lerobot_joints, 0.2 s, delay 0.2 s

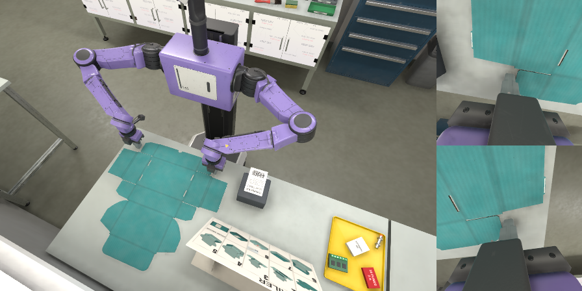R joints 102 62 65 124 -67 -90 86, 408 -221 18, 0 0 -100, 3 -100 0, 0. L joints 101 58 67 126 -67 -90 96, 395 192 17, -1 0 -100, 3 -100 0, 0. Torso joints 697. Base. Camera 774 388 958, -47 -21 -86, -38 93 -2
{"right_j1.pos": 102.4, "right_j2.pos": 61.9, "right_j3.pos": 64.7, "right_j4.pos": 124.3, "right_j5.pos": -66.7, "right_j6.pos": -89.6, "right_j7.pos": 86.1, "right_grip.pos": 0, "left_j1.pos": 100.6, "left_j2.pos": 58.3, "left_j3.pos": 66.6, "left_j4.pos": 126.3, "left_j5.pos": -67.3, "left_j6.pos": -90.0, "left_j7.pos": 95.8, "left_grip.pos": 0, "t1.pos": 697.3, "forward.pos": 0.0, "left.pos": 0.0, "turn_left.pos": 0.0}

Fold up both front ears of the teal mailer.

{"right_j1.pos": 99.3, "right_j2.pos": 62.1, "right_j3.pos": 66.2, "right_j4.pos": 123.8, "right_j5.pos": -69.0, "right_j6.pos": -89.0, "right_j7.pos": 85.9, "right_grip.pos": 0, "left_j1.pos": 99.4, "left_j2.pos": 57.9, "left_j3.pos": 66.1, "left_j4.pos": 125.7, "left_j5.pos": -69.2, "left_j6.pos": -88.5, "left_j7.pos": 95.3, "left_grip.pos": 0, "t1.pos": 697.4, "forward.pos": -0.1, "left.pos": 0.0, "turn_left.pos": 0.0}
